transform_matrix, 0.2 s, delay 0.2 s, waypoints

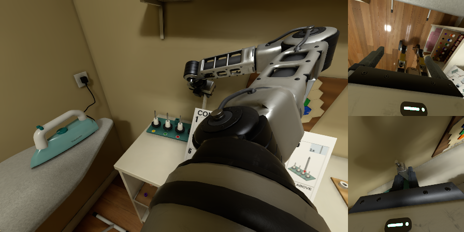R 173 -686 243, -18 -68 -71, -97 25 0, 14. L 342 146 310, 0 0 -100, 0 -100 0, 110. Base. Head -66 35. Camera 77 -80 535, 33 -74 -58, -91 -41 0
right matrix: -0.176 -0.968 -0.181 0.173 -0.685 0.252 -0.683 -0.686 0.707 0.004 -0.707 0.243; gripper: 0.014
left matrix: 1.000 0.000 -0.002 0.342 0.000 -1.000 0.000 0.146 -0.002 0.000 -1.000 0.310; gripper: 0.110
base: 0.000 0.000 0.000
head: -1.148 0.619

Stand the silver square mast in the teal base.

right matrix: -0.182 -0.966 -0.185 0.171 -0.683 0.260 -0.683 -0.686 0.708 0.002 -0.706 0.244; gripper: 0.000
left matrix: 1.000 0.000 -0.001 0.341 0.000 -1.000 0.001 0.147 -0.001 -0.001 -1.000 0.310
base: 0.034 0.000 0.041
head: -1.146 0.619
